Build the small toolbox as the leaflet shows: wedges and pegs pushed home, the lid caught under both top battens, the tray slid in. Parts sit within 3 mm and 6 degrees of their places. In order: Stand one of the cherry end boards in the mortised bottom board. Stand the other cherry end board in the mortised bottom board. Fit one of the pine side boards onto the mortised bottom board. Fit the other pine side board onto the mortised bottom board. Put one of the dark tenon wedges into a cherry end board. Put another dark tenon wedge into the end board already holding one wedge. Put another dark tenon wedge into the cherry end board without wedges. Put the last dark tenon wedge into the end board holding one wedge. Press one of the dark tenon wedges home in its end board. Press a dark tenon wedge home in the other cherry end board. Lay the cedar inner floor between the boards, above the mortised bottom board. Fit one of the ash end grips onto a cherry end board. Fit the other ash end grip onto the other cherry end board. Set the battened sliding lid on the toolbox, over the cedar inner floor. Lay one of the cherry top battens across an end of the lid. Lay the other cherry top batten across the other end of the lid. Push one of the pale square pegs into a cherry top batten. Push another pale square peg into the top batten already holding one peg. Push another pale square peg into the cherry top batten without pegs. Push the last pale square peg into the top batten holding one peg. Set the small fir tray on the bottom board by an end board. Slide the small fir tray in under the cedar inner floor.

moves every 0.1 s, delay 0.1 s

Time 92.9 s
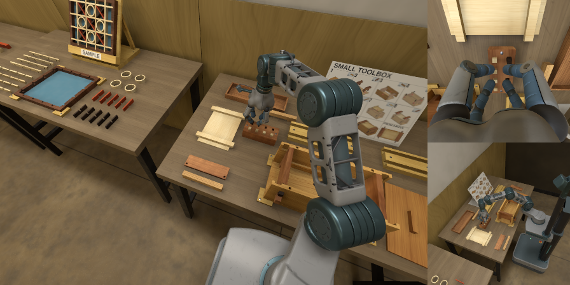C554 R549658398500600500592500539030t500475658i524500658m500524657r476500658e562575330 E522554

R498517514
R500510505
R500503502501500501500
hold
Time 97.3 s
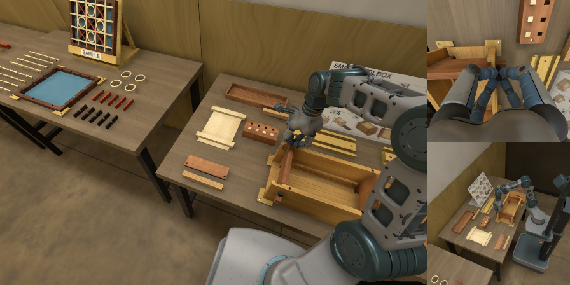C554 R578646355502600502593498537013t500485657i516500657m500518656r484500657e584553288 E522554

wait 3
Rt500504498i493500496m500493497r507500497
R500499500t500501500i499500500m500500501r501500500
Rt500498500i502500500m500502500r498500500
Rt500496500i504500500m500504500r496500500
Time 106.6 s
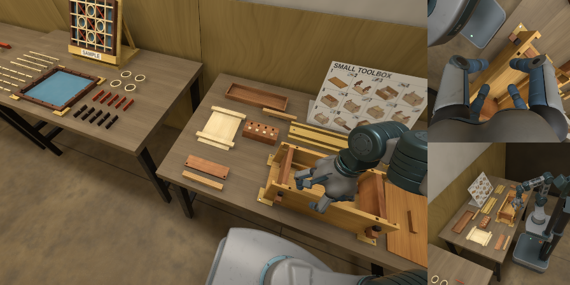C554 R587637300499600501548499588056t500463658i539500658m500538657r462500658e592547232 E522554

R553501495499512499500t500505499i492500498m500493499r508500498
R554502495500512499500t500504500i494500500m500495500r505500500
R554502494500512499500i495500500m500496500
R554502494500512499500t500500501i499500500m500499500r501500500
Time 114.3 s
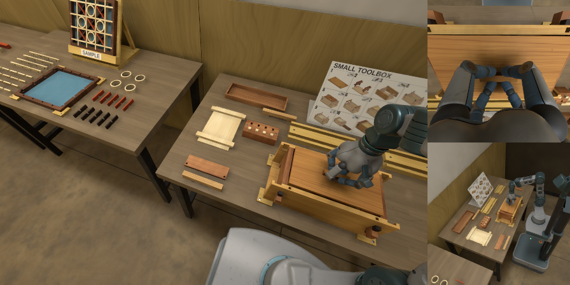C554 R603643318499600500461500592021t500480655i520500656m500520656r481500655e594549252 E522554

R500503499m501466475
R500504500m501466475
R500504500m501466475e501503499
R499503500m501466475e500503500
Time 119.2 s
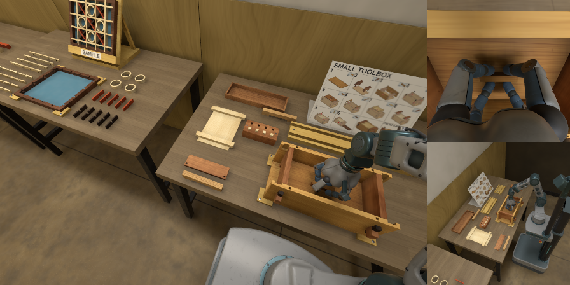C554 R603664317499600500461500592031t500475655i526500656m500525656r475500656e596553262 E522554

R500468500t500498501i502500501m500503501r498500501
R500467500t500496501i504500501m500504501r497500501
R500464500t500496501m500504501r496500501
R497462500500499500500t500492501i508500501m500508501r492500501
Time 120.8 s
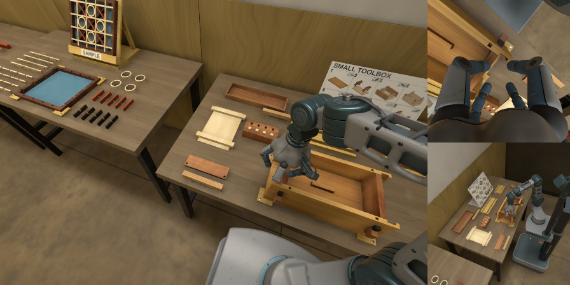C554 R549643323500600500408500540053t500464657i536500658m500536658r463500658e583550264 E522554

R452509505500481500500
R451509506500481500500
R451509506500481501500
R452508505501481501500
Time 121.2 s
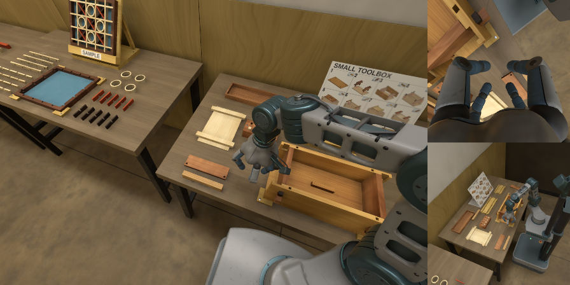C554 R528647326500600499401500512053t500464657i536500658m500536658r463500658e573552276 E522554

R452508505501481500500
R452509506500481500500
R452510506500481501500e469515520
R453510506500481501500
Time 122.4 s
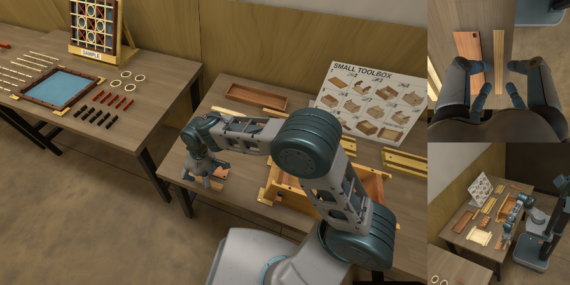C554 R490670330500600500408500461053t500464657i536500658m500536658r463500658e542568296 E522554

hold
hold
R501509500
R501517499t500506500i494500500m500493500r506500500
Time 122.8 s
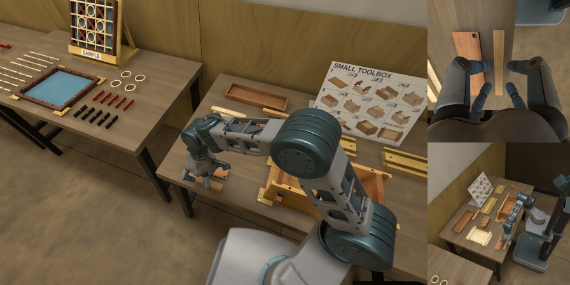C554 R490672330500600500408500461053t500464657i536500658m500536658r463500658e541569296 E522554

R501519499t500512500i488500500m500487500r512500500
R500517500t500512500i488500500m500487500r512500500
R500510500t500503499i495500498m500494498r505500498
Rt500510495i484500492m500483491r516500492
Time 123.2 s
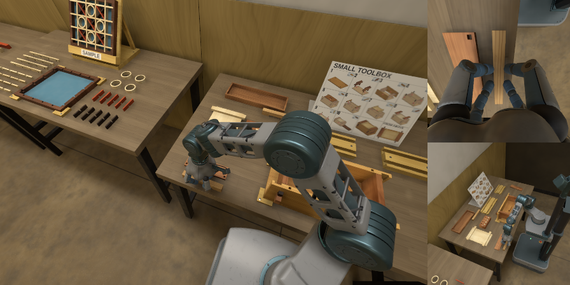C554 R490678330500600500408500461034t500474658i527500658m500526658r473500658e539571297 E522554

Rt500519489i471500483m500470482r529500483
Rt500524487i464500478m500463477r536500478
Rt500524487m500464477r535500478
hold
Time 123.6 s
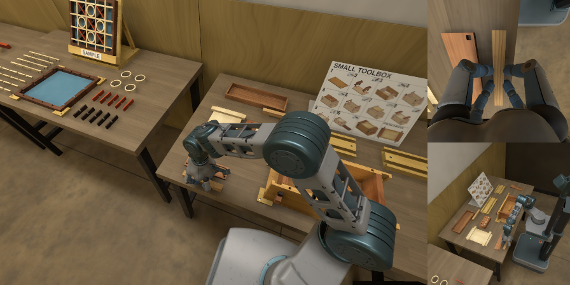C554 R490678330500600500408500461029t500476655i524500656m500524656r475500656e539571297 E522554

R500498501
R502488503500501500500
R505477506500503500500
R514475518500509500500e515493501
R523479532500515500500e518497507
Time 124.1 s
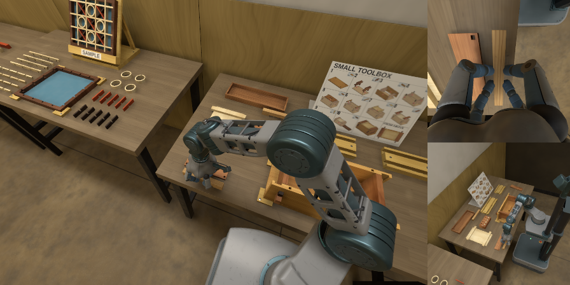C554 R492672332500600500407500464029t500476655i524500656m500524656r476500656e543569297 E522554

R529482540499518500500e518500513
R529484541500518500500
R529485539500518500500
R529485538500519500500
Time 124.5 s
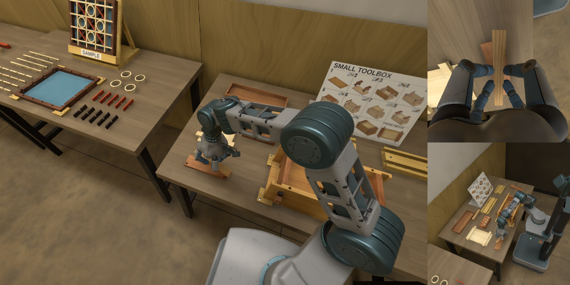C554 R503664349500600500401499490029t500476655i524500656m500524656r475500656e550568303 E522554

R530485534500519500500
R530485528500518499500
R529485521500518499500
R529485516501519500500
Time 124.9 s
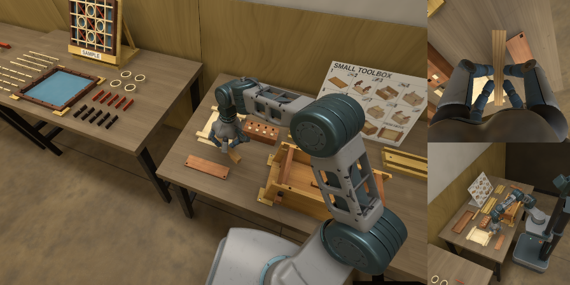C554 R516658362500600499402500518029t500476655i524500656m500524656r475500656e556568307 E522554

R531485510501519500500
R531485504500519500500
R531485497500519500500
R531485490500518500500
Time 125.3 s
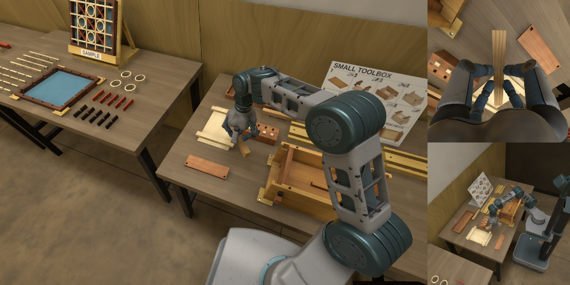C554 R529652366499600500411499545029t500476655i524500656m500524656r475500656e564564304 E522554

R531484482500518500500
R532484476500518500500e523489471
R532485469499519500500
R533485463499519500500
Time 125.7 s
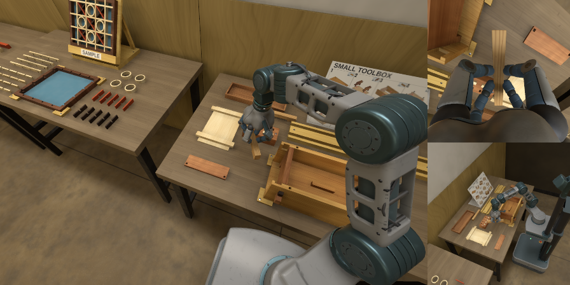C554 R543645358499600501426499568029t500476655i524500656m500524656r476500656e574559292 E522554

R532485462499518500500
R532485462499518499500
R530487464499517500500
R527491468500516500500
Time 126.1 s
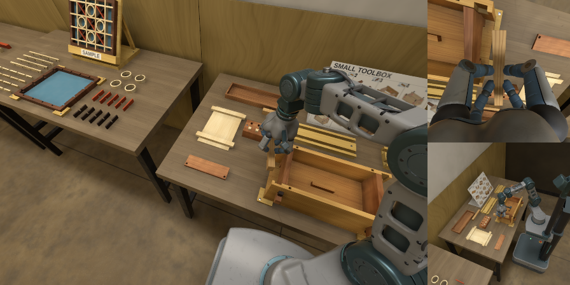C554 R557639341500600501448499585029t500476655i524500656m500524656r476500656e583552274 E522554

R519502478499511500500
R509510489499505500500
R503509498
R501503500
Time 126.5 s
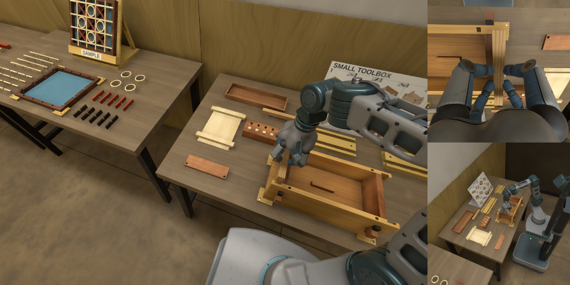C554 R564640333499600500460499592029t500476655i524500656m500524656r476500656e585551268 E522554

hold
hold
hold
R500501500
R500502500
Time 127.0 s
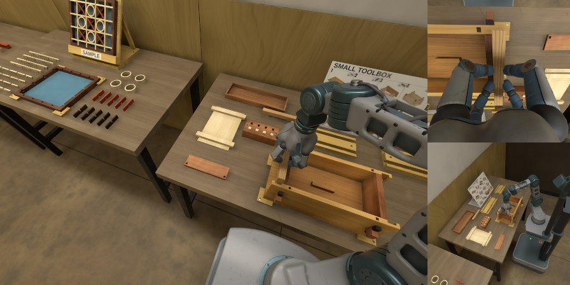C554 R564640333499600500460500592029t500476655i524500656m500524656r476500656e585551269 E522554

R500504500i466499478m500464476r535499478
R500505500
R500505500
R500504500
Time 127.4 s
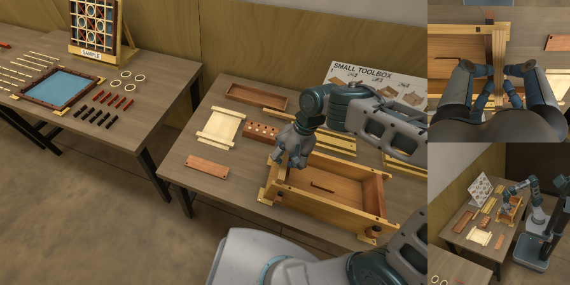C554 R564642333499600500460500592029t500476655i524500656m500524656r476500656e585551269 E522554

R500504499
R500505499
R500505500
R500505500t500522488i466499479r535499478
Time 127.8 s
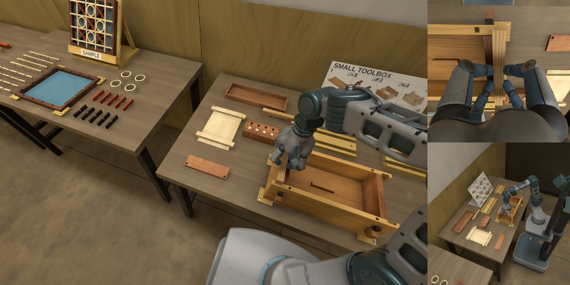C554 R564645333499600500460500592029t500476655i524500656m500524656r476500656e585551270 E522554

R500505500i466499479r534499478
R500504500i466499479r534499478
R500504500i466499479r534499478
R500505500i466499479r534499479
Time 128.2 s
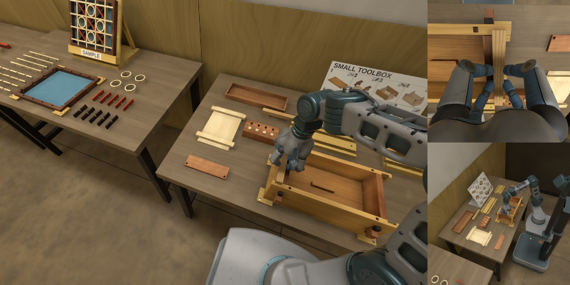C554 R564646333499600500460500592029t500476655i524500656m500524656r476500656e585551271 E522554

Ri466499479r534499479
R500500500i466499479r534499479
Ri466499479r534499479
Ri466499479r534499479
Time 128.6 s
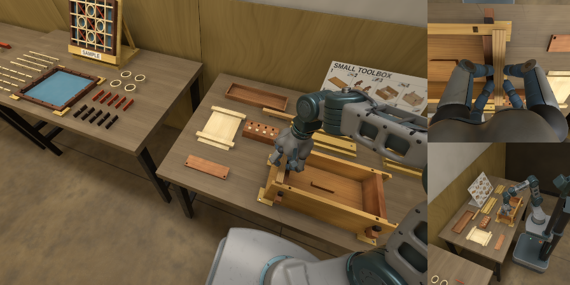C554 R564646333499600500460500592029t500476655i524500656m500524656r476500656e585551271 E522554

Ri466499479r534499479
Ri466499479r534499479
Ri466499479r534499479
Rt500512495i481499491m500480490r519499491
R500499500t500501500i501500500m500499500r501500500
Rt500498500i502500500m500502500r498500500
Rt500497500i503500500m500503500r497500500
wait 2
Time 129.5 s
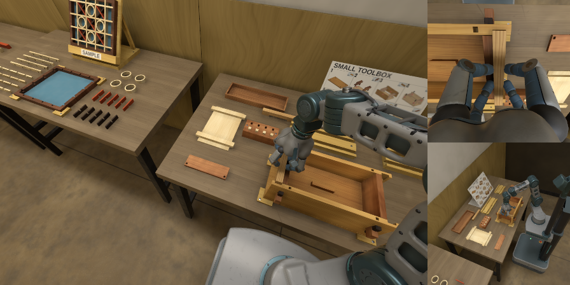C554 R564646333499600500460500592036t500473656i528500656m500528657r472500656e585551270 E522554

Rm500500499
Rr500500499
Rt500498500i502500500m500503500r498500500
Rt500497501i503500501m500504501r497500501
Rt500496501i503500501m500504501r497500501
Ri503500501r497500501
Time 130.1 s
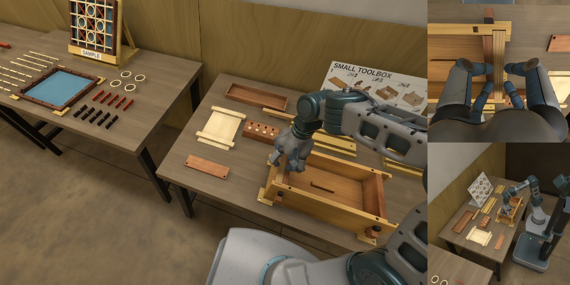C554 R564646333499600500460500592043t500469657i531500657m500531657r470500657e585551270 E522554

Rt500498501r498500501
R500493500t500498501
R500481500501501500500
R502470506501503500500t500498500i502500500m500503500r497500500
R505464515501508500500t500498500
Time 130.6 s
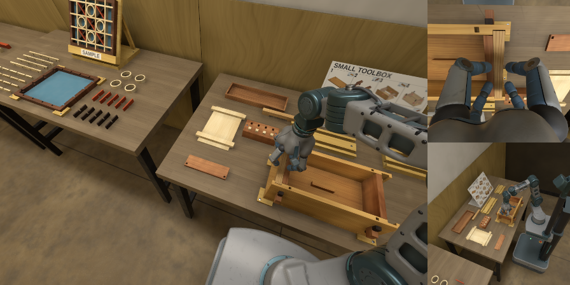C554 R564641334499600501461499592045t500467658i532500657m500532657r468500657e585550268 E522554

R507473524500512500500i502500500r498500500
R509491531501516500500
R510507535501518499500
R510514536502518499500
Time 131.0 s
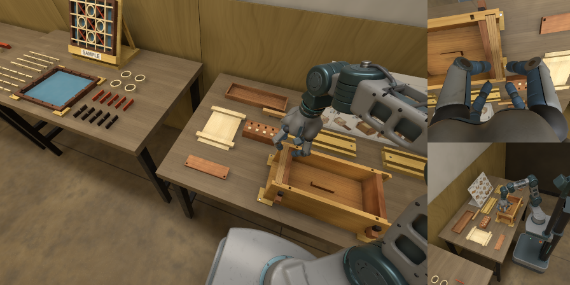C554 R568632345500600502480498598050t500466657i534500657m500534657r466500657e585552277 E522554

R510515536502518500500
R510515535502518500500
R510516535502518500500
R510516535503518500500
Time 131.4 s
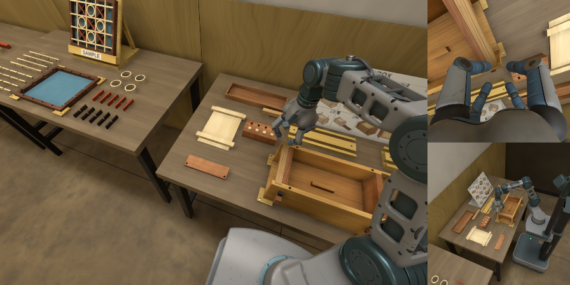C554 R572640362501600504510496599050t500465657i534500657m500535657r466500657e583557290 E522554

R510515535503518500500
R510515535503518500500e499518527
R509515535502518500500
R510515534502518500500
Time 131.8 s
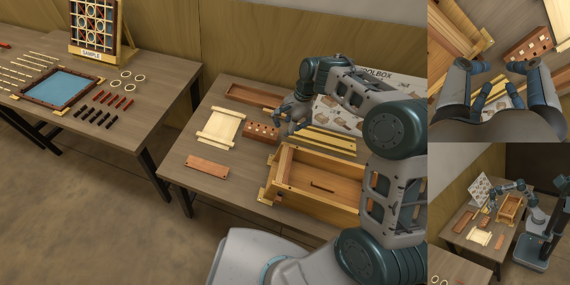C554 R576646375502600506533493594050t500465657i534500657m500535657r466500657e583564303 E522554

R510515535503518500500
R510516535503518500500
R510515535503518501500
R510515535503518501500
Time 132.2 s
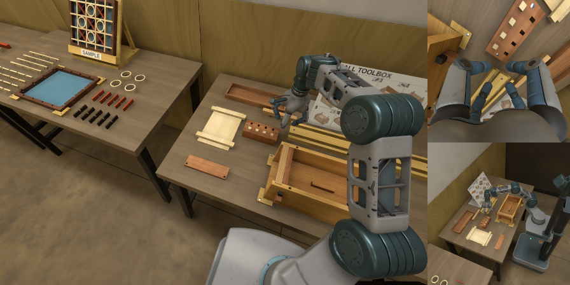C554 R580652390503600508557491581050t500465657i534500657m500535657r466500657e582572317 E522554

R510515535503518501500
R510515535503518501500
R510515535503518501500
R510516535503518501500
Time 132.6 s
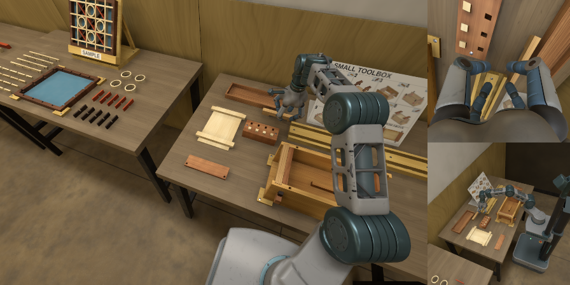C554 R585659406504599510578491562050t500465657i534500657m500535657r466500657e581583329 E522554

R509516534503517500500
R509517532503515500500
R506518524503511501500
R504519513502506500500
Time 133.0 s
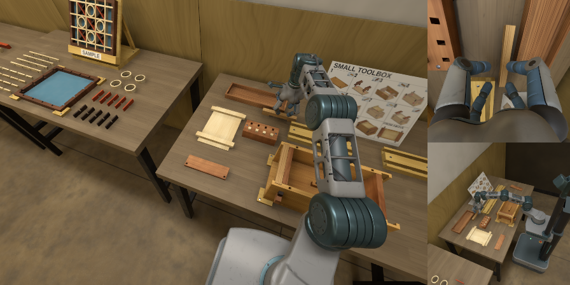C554 R589666419505599512590490542050t500465657i534500657m500535657r466500657e578596341 E522554

R502514505501503500500
R500506502
hold
hold
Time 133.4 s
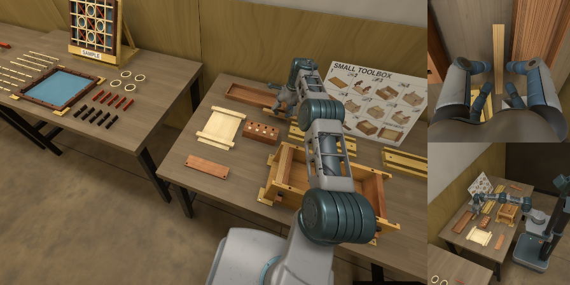C554 R589671422505599513592490538050t500465657i534500657m500535657r466500657e577599342 E522554

hold
R500501500e501503499
R500503500e501504499
R500505499e501502499
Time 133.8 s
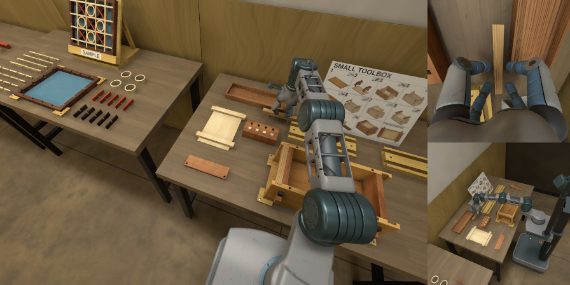C554 R589671422505599513592490538050t500465657i534500657m500535657r466500657e577600342 E522554

R500506499e501501499
R500506500e501504499
R500506500
R500506500
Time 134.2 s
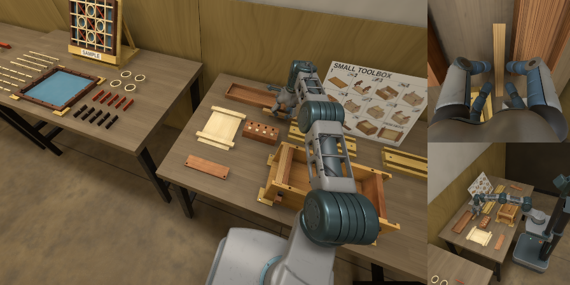C554 R589674422505599513592490538050t500465657i534500657m500535657r466500657e578601342 E522554

R500505500
R500505500
R500505500
R499504499
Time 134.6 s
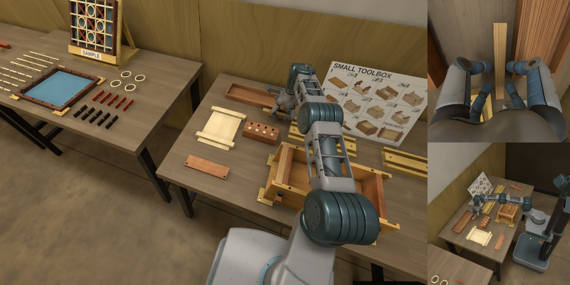C554 R589677422505599513592490538050t500465657i534500657m500535657r466500657e578602342 E522554

R499502497
R499501497
R500503498
R499505500
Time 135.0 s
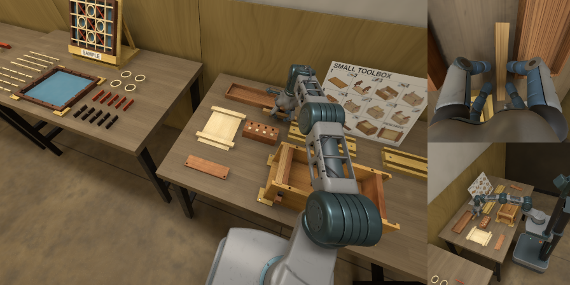C554 R589678421506599513592490538050t500465657i534500657m500535657r466500657e578602341 E522554

R500506500
R500504500
R500502500
hold
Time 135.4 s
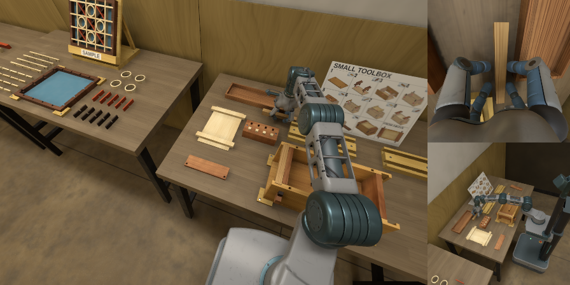C554 R589679421505599513592490538050t500465657i534500657m500535657r466500657e578603341 E522554

hold
R501500501t500505500i496500500m500496500r504500500
Rt500512500i488500500m500489500r511500500
R500500501t500512500r512500500
Rt500505500i495500500m500491500r505500500
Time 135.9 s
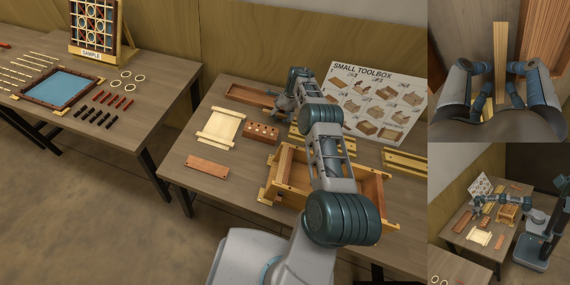C554 R589679421505599513592490538037t500473658i529500658m500529657r471500657e578603342 E522554

Rt500502499i498500499m500499499
Rt500511494i484500492m500485493r514500493
Rt500519490i471500484m500473485r527500485
Rt500522488i467500481m500469482r532500481
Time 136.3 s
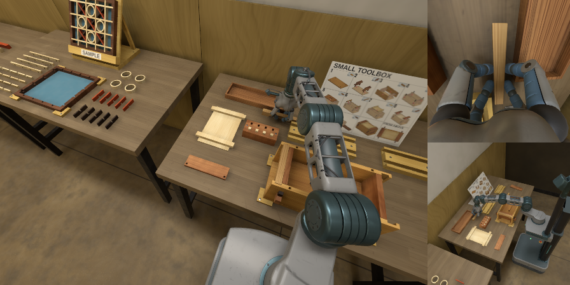C554 R589679421505599513592490538031t500476657i526500657m500526657r475500657e578603342 E522554

R500497500t500524487i464500478m500466479r534500479
R500487500t500525486i463500476m500464477r535500477
R500474499i462500476r536500477
R501461495500499499500m500464477
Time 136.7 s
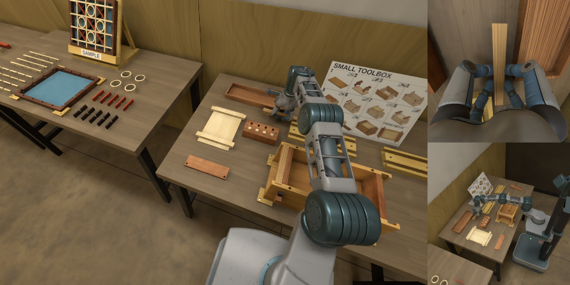C554 R589676421505599513592490538029t500477656i525500656m500525656r476500656e578600341 E522554

R504452491500497499500
R508451482499493500500
R513455473498490500500
R518464464498486500500e522469467
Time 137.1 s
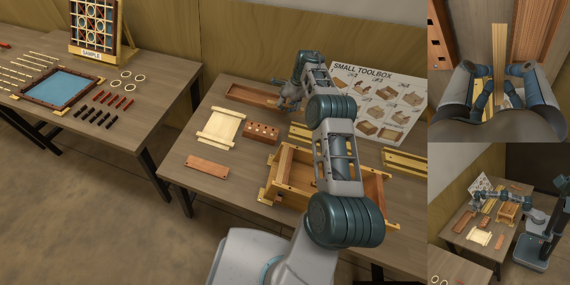C554 R592656416505599513589489544029t500477656i525500657m500525656r476500656e581586334 E522554

R520473457498483500500e525469460
R523481453498482500500e525470457
R522486451497481500500
R522489450497481500500
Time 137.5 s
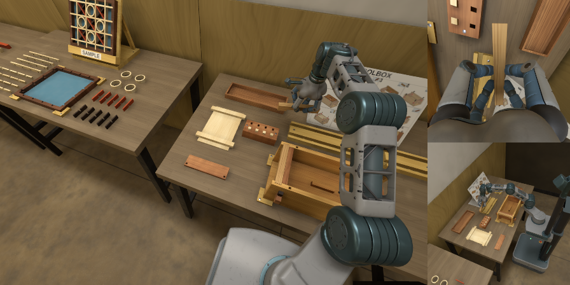C554 R600645397503599512575489565029t500477656i525500656m500525656r476500656e591573316 E522554

R523489450498481501500
R524489450498481501500
R524490450498480500500
R523490450498480500500
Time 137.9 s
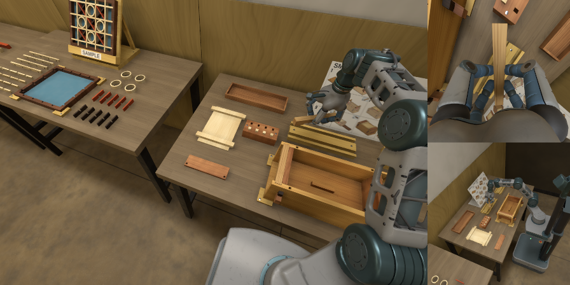C554 R610641376500599511554491584029t500477656i525500656m500525656r476500656e599563297 E522554

R523489450498481501500
R524489451498481501500
R524490451498481501500
R523490450498481501500
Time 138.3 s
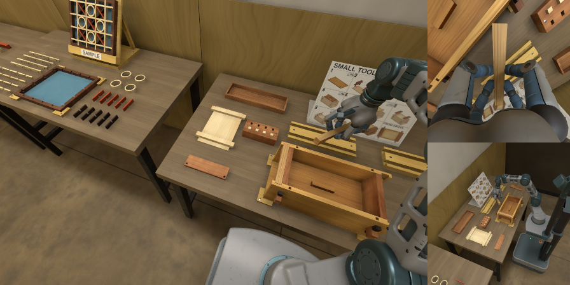C554 R620636355497600509528493596029t500477656i525500656m500525656r476500656e603557279 E522554

R523489450499481501500e508493461
R523489451499481501500e507495462
R523489451499481501500
R523490451499481501500i462500475m501464476
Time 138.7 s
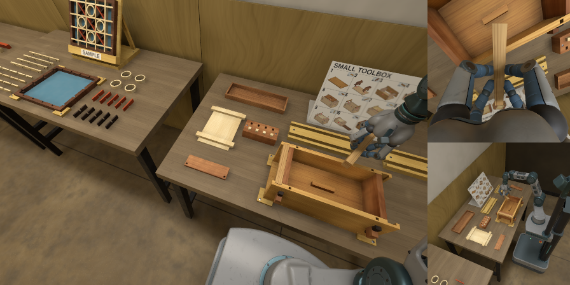C554 R630631333494600506499494600029t500477656i525500656m500525656r476500656e606554263 E522554

R523490451500481501500
R522495452500481501500
R521503456500483501500
R516517466499487501500
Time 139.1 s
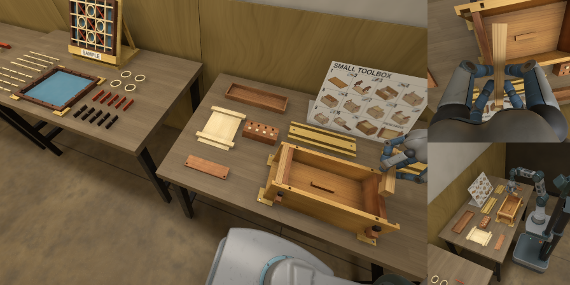C554 R640629313491600505471493596029t500477656i525500656m500525656r476500656e607553249 E522554

R511528477499491501500
R506529488500495500500
R503523495m501464476
R500512499m501464476
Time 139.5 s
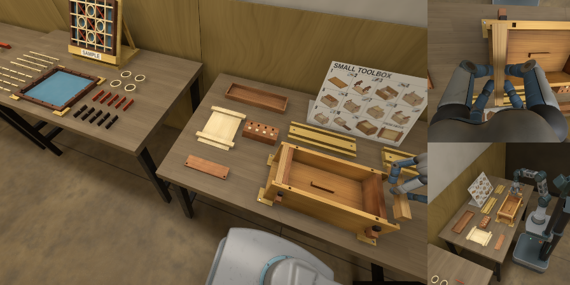C554 R644639304490599504460493592029t500477656i525500656m500525656r476500656e608554247 E522554

Ri462499475m501464476
Ri462499475m501464476
Ri462499475m501464476r535499477
Ri462499475m501464476r535499477
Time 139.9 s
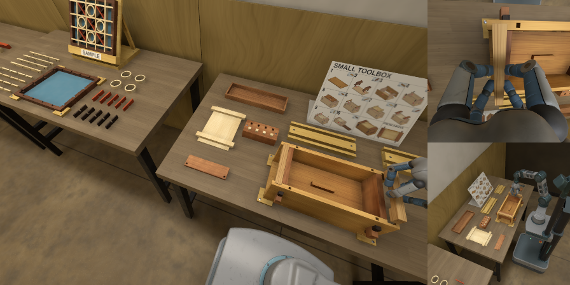C554 R644641304490599504461493592029t500477656i525500656m500525656r476500656e608554247 E522554

R500501500499500499500i462499475m501464476r535499477
R499502499i462499475m501464476r535499477
R499504500500500499500i462499475m501464476r535499477
R500505500i462499475m502464476r535499477
